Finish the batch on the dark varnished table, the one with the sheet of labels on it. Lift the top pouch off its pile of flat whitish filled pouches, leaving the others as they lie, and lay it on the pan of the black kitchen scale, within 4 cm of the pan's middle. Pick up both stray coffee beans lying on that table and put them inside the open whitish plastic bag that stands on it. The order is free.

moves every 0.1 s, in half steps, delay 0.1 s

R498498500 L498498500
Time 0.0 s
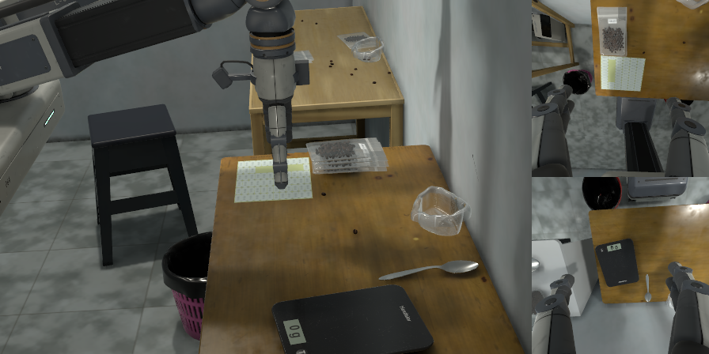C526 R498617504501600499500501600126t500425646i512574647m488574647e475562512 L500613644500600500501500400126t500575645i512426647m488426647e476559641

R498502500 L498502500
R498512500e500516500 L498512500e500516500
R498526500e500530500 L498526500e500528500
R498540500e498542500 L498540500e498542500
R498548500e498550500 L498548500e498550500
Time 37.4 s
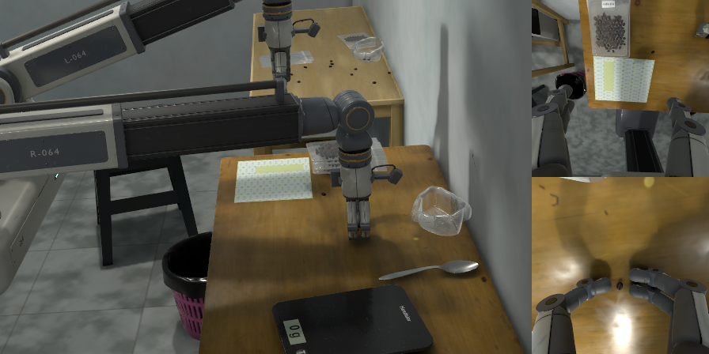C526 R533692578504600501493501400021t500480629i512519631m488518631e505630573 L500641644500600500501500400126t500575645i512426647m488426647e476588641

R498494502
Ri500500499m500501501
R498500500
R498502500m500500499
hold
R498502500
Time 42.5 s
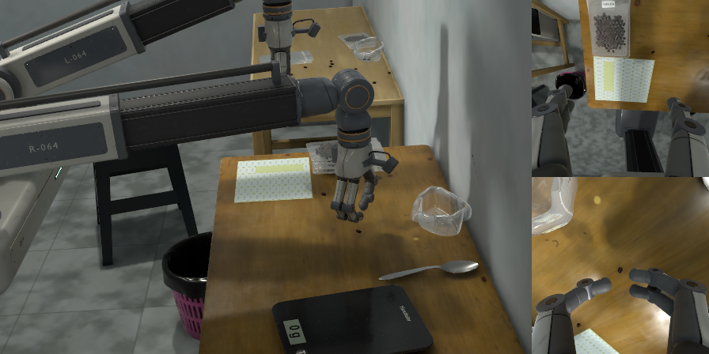C526 R532684576504600501439503421021t500480630i512518630m488519631e505622572 L500642644500600500501500400126t500575645i512426647m488426647e476588641

R498524498500512500500
R498518500
R498508500
hold
hold
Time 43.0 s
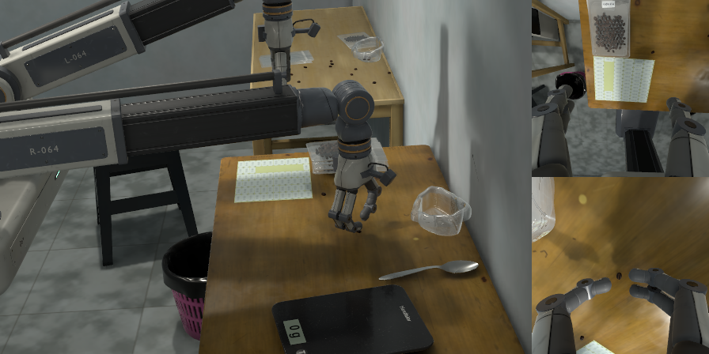C526 R532687576504600501436503423021t500480630i512518630m488519631e505626572 L500641644500600500501500400126t500575645i512426647m488426647e476588641

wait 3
R500498500500496498500
R502500500500490498500
R502500500500488498500
R502500498500488498500
R500500498500488498500
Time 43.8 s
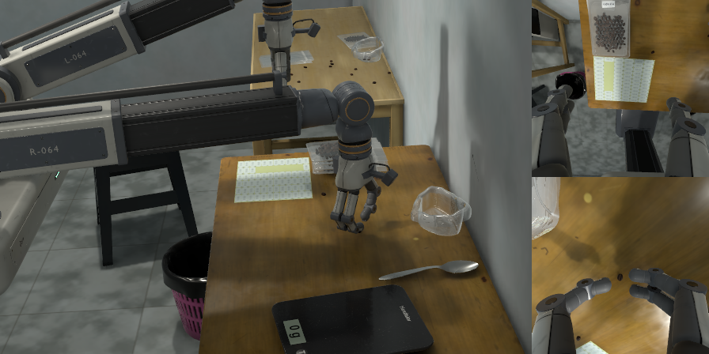C526 R533688576505600501442503419021t500480630i512518630m488519631e505627572 L500642644500600500501500400126t500575645i512426647m488426647e476588641

R500502500500488498500
R502506500500490498500
R500512500500494498500
R498516500
R498516500
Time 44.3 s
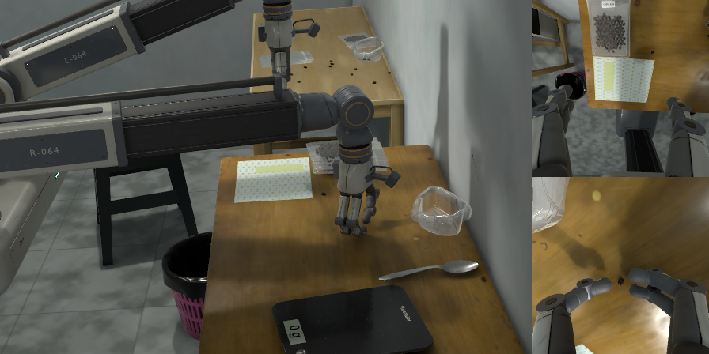C526 R534691576506600501449504414021t500480630i512518630m488519631e505629572 L500642644500600500501500400126t500575645i512426647m488426647e476588641

R500510500
hold
hold
R498500500
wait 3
R500496500m500501502
R500494500
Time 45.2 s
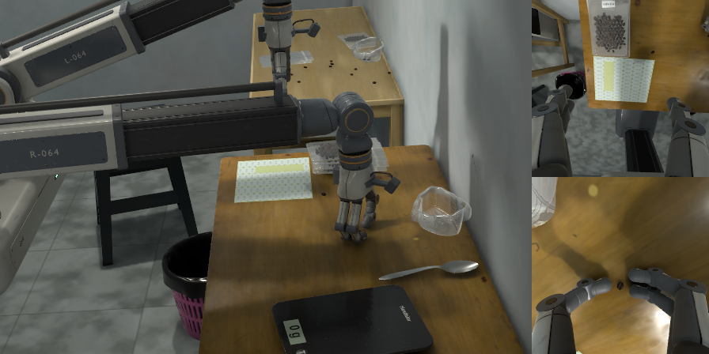C526 R534692576506600501449504414021t500480630i512518630m488519630e505630572 L500642644500600500501500400126t500575645i512426647m488426647e476588641

hold
hold
R500500498
R500502498
hold
R498502500
Rm500501501
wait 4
Rt500505500i500495500m500496501
hold
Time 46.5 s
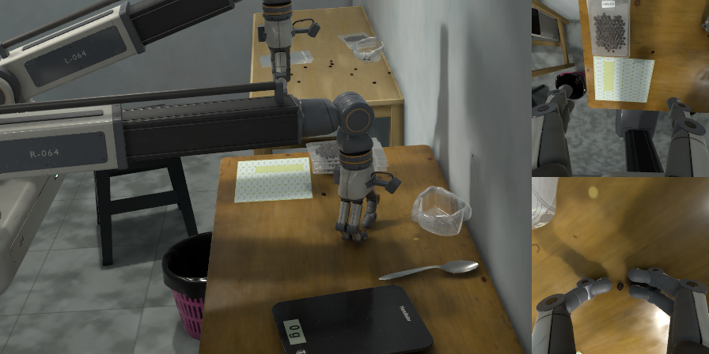C526 R534692576506600501449504414019t500481630i512518631m488518630e505631571 L500641644500600500501500400126t500575645i512426647m488426647e476588641

Rt500505500i500495500m500496501
Rt500503500i500495500m500496501
Rt500503500i500495500m500496501
Rt500503500i500495500m500496501
Rt500504500i500495500m500496501
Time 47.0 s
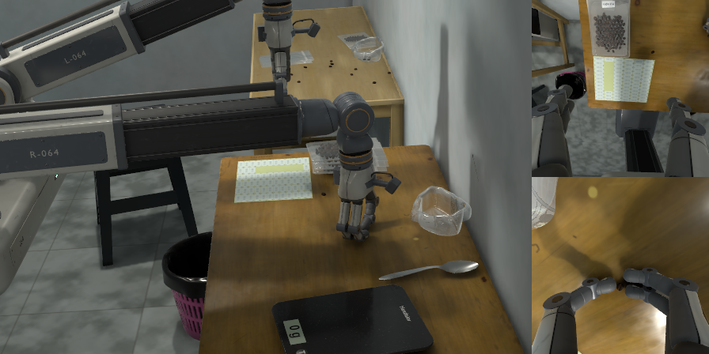C526 R534693576506600501449504414006t500487630i512510631m488511630e505631571 L500641644500600500501500400126t500575645i512426647m488426647e476588641

Rt500504500i500495500m500496501
Rt500504500i500496500m500496501
Rt500504500m500496501
Rt500500499m500500501
Rt500502498i500497499m500499499
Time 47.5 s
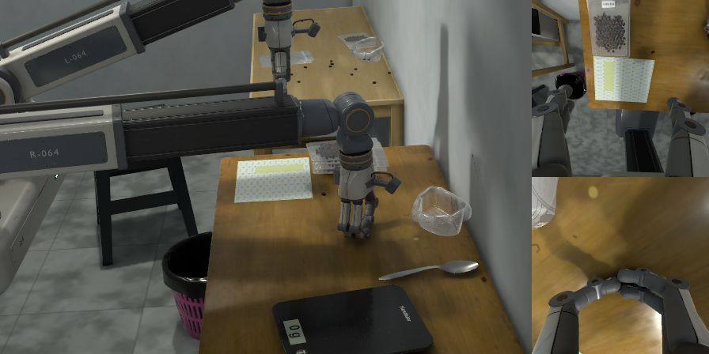C526 R534693576506600501449504414000t500493630i512505631m488506630e505631571 L500641644500600500501500400126t500575645i512426647m488426647e476588641

Rt500503498m500498499
Ri500497499
Rt500502499
hold
hold
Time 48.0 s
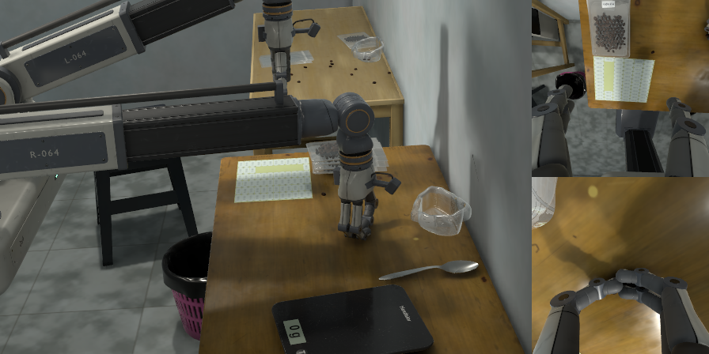C526 R534693576506600501449504414000t500494628i512503630m488504629e505631571 L500641644500600500501500400126t500575645i512426647m488426647e476588641

R498496500t500500499i500500499m500501501
R498494500t500495500i500506500m500506501
R500492500t500488503i500513501m500512502
Rt500487502i500514501m500513501
R498496500t500491501
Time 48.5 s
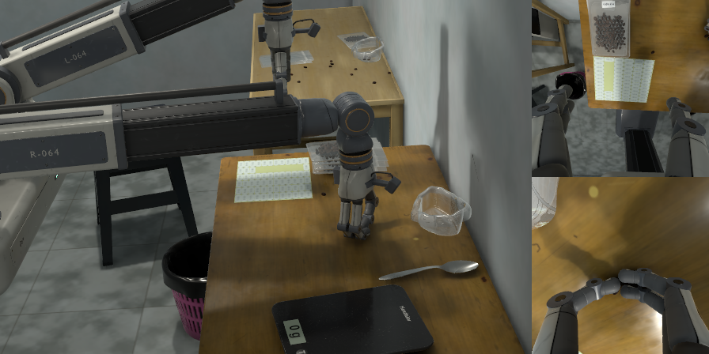C526 R534692576506600501449504414008t500486630i512511630m488512631e505630572 L500642644500600500501500400126t500575645i512426647m488426647e476588641

hold
hold
Ri500501500
hold
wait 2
R498496500502506500500
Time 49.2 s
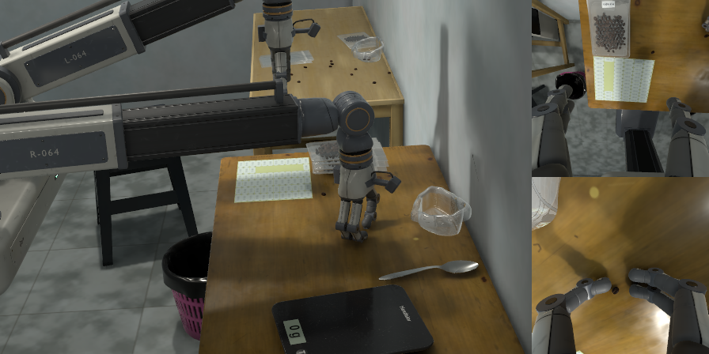C526 R534692576506600501449504414021t500480630i512518631m488518631e505630572 L500642644500600500501500400126t500575645i512426647m488426647e476588641

R498494502502512500500
R496494502500520500500
R496496504500526500500
R496498504502530500500
R496498504502532500500
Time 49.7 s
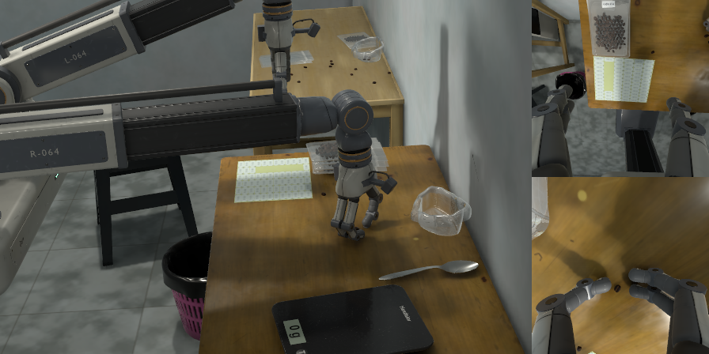C526 R534692577506600501433505426021t500480630i512518631m488518631e504630572 L500641644500600500501500400126t500575645i512426647m488426647e476588641

R496498504502530500500
R498496504502526500500
R498496504502518500500
R498496502500512500500
R498498500500508500500
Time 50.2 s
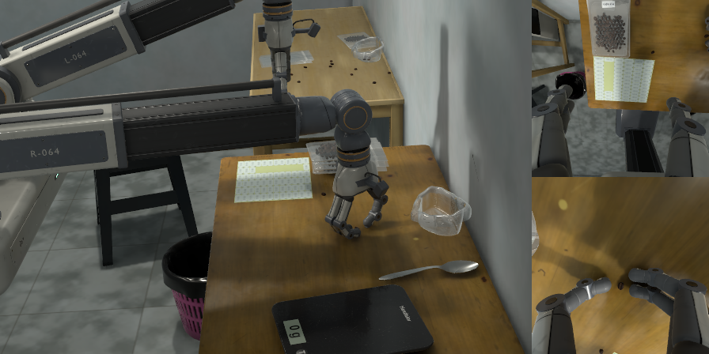C526 R533692578506600501418506443021t500480630i512518631m488518631e504630573 L500642644500600500501500400126t500575645i512426647m488426647e476588641

hold
R498500500
R498502500
hold
hold
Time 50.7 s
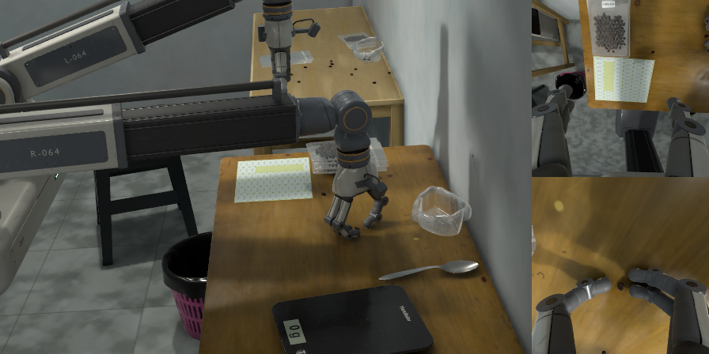C526 R533692578506600501418506443021t500480630i512518630m488518630e504630573 L500641644500600500501500400126t500575645i512426647m488426647e476588641

R498500500
Ri500501500
hold
Rm500501501
hold
hold
R498496500
R498494500i500501501
hold
hold
R498500500
R498502500i500499500
hold
R498502500
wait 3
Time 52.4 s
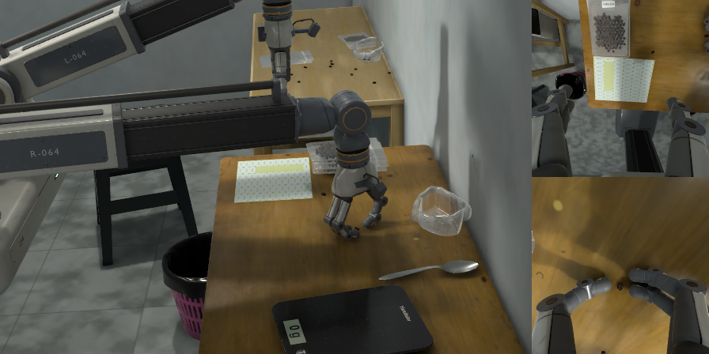C526 R533692578506600501418506443021t500480630i512518631m488518630e504630573 L500641644500600500501500400126t500575645i512426647m488426647e476588641

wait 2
Rt500505500i500495500m500496501
hold
Rt500505499i500495500m500495500
Rt500504499i500495500m500495500
Rt500503500i500495501m500496501
Rt500503500i500495500m500496501
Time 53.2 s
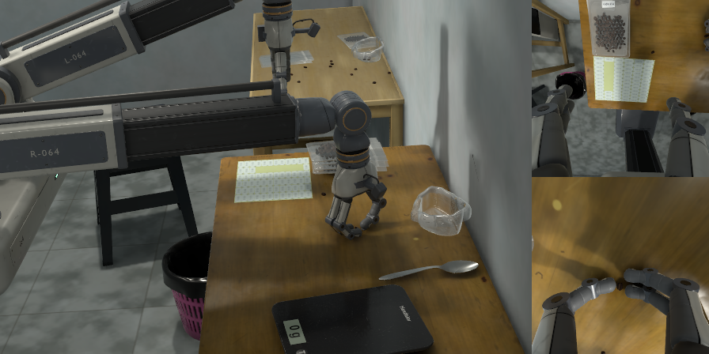C526 R533693578506600501418506443006t500487630i512510630m488511630e504631573 L500641644500600500501500400126t500575645i512426647m488426647e476588641

Rt500503500i500495500m500496501
Rt500504500i500495500m500496500
Rt500504500m500496500
Rt500504500m500496501
Rt500501499i500499500m500499500
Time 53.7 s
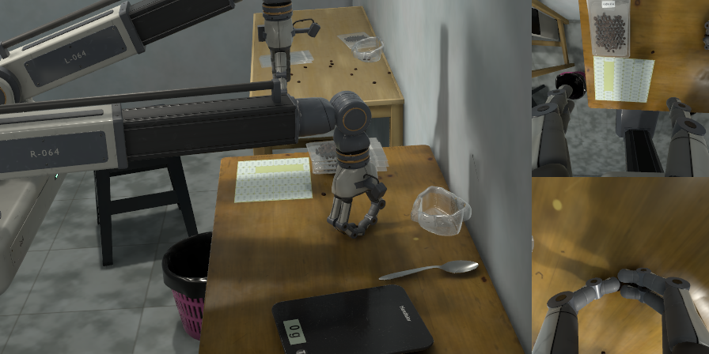C526 R533693578506600502418506443000t500492630i512505630m488506630e504631573 L500641644500600500501500400126t500575645i512426647m488426647e476588641

Rt500502498i500498499m500499499
hold
Rt500503499m500498500
Rt500502499i500499500
hold
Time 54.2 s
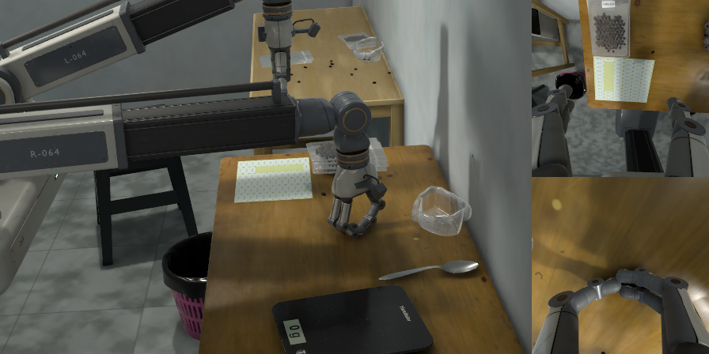C526 R533693578506600502418506443000t500492629i512503630m488506629e504631573 L500641644500600500501500400126t500575645i512426647m488426647e476588641

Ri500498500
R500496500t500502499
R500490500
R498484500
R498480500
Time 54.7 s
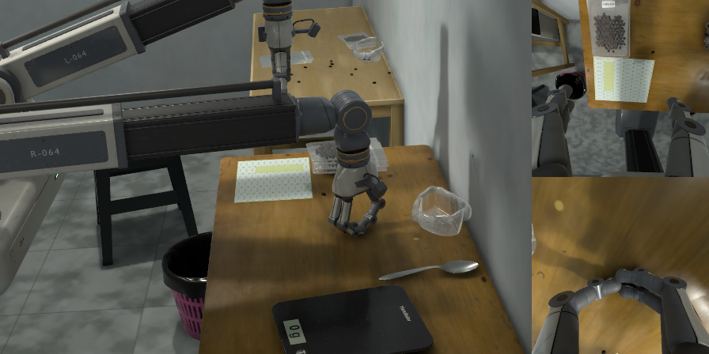C526 R533691578506600502418506443000t500492629i512502630m488505630e504629573 L500642644500600500501500400126t500575645i512426647m488426647e476588641

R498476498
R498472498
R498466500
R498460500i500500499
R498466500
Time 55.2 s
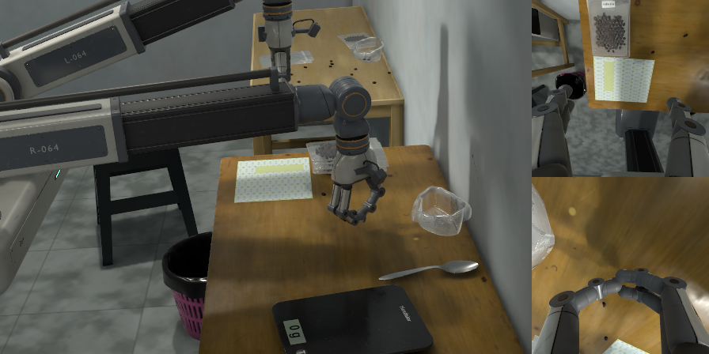C526 R533683578507600502418506443000t500493629i512503630m488504630e504623573 L500641644500600500501500400126t500575645i512426647m488426647e476588641

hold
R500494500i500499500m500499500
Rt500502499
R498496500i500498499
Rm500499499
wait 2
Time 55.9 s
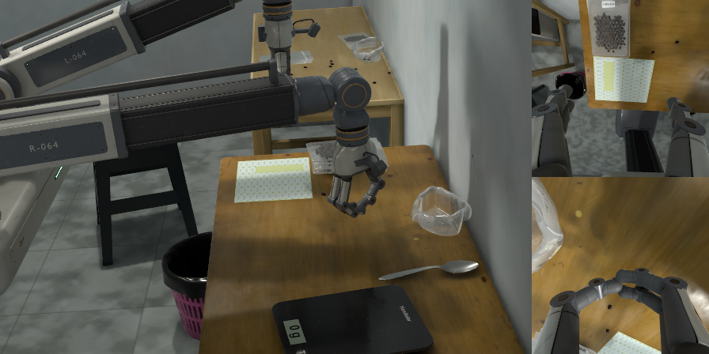C526 R533682578506600502418506443000t500494628i512503630m488504629e504621573 L500642644500600500501500400126t500575645i512426647m488426647e476588641

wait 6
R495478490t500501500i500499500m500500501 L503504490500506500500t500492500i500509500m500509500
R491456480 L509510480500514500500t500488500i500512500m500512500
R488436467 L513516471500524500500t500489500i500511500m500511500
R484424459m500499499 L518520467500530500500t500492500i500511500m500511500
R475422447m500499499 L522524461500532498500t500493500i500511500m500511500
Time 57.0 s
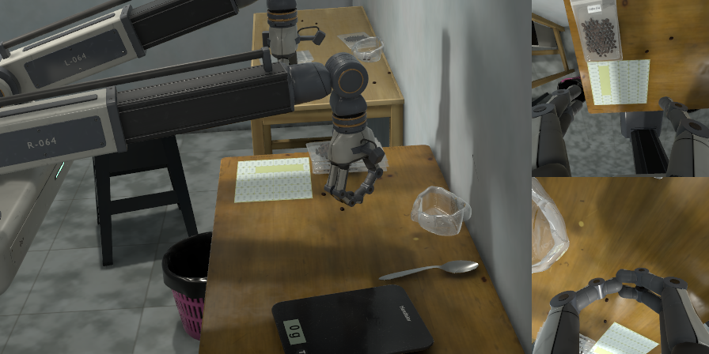C526 R531669571507600502418506443000t500494629i512503630m488504630e501611567 L504645638500600500484500401105t500562646i512440647m488440647e479591636

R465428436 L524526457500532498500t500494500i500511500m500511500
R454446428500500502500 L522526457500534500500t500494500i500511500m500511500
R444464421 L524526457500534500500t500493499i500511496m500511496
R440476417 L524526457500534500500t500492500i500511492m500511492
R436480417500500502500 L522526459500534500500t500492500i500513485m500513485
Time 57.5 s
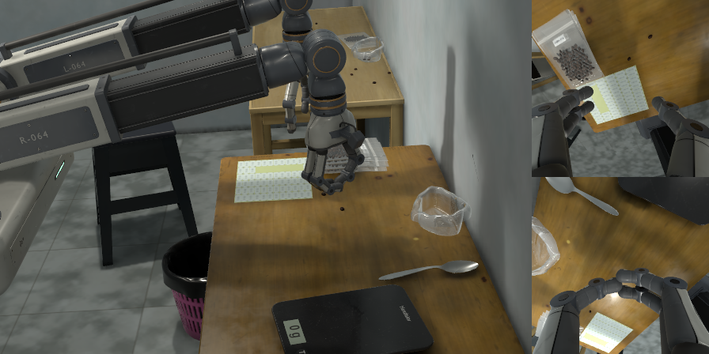C526 R516656549506600502418506443000t500494629i512503630m488504630e489600550 L511654625500600501451501413072t500550646i512461641m488461641e486597626

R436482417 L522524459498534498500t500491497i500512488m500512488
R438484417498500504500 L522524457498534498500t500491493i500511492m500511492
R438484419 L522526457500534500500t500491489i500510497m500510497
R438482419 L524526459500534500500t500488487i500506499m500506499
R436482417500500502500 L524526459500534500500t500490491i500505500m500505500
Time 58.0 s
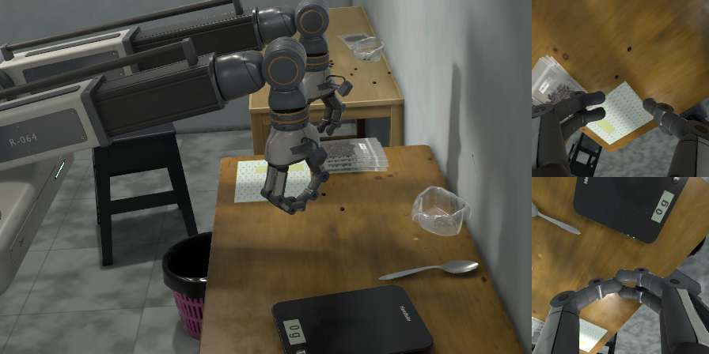C526 R501653528504600501418504443000t500494629i512503630m488504630e474597531 L518661615500600500428500431042t500535635i512476631m488476631e492604617

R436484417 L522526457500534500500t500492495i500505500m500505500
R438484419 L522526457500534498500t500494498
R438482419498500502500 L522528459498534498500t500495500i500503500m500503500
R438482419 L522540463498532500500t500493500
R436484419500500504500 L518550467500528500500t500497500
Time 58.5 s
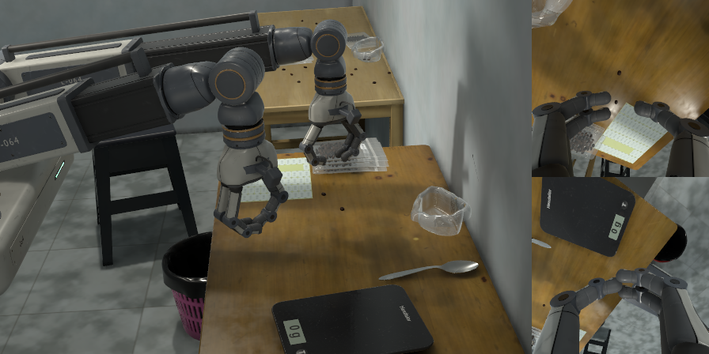C526 R484649505503600501418503443000t500494629i512503630m488504630e459595513 L524671603500600500410500457026t500524630i512481631m488481631e499611607

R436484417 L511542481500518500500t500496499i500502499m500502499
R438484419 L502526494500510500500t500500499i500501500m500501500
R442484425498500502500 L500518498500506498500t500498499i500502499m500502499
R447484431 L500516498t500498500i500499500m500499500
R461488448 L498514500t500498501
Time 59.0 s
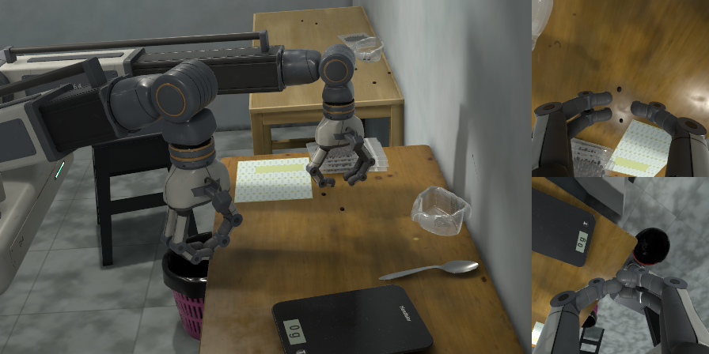C526 R467645482501600501418501443000t500494629i512503630m488504630e446592496 L526680600500600501406501467021t500520629i512482630m488482630e501619604

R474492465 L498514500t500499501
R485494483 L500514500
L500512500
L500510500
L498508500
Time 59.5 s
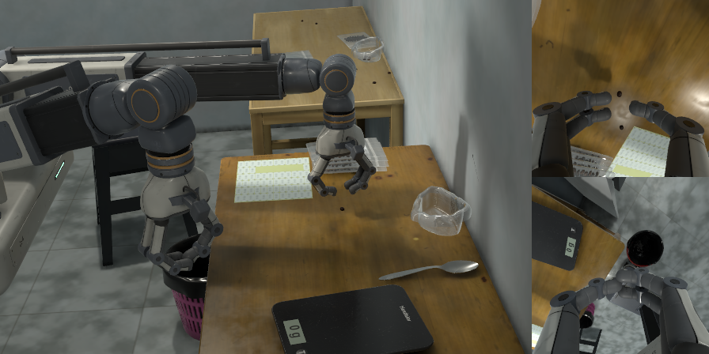C526 R464644479501600501418501443000t500494629i512503630m488504630e444591492 L526684600500600501406501467021t500520630i512481630m488481630e501622604

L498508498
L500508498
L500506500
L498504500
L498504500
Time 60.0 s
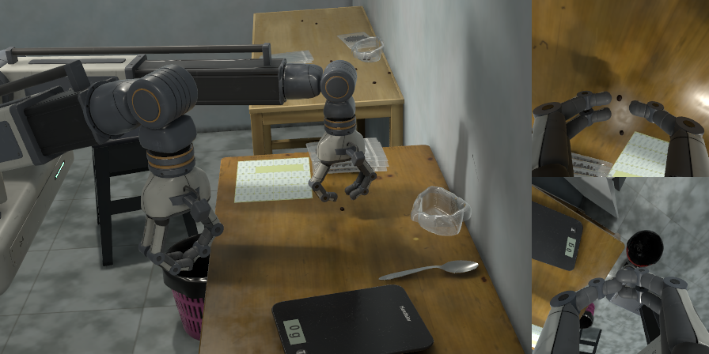C526 R464644479501600500418501443000t500494629i512503630m488504630e444591492 L527686600500600501406501467021t500520630i512481630m488481630e501625604

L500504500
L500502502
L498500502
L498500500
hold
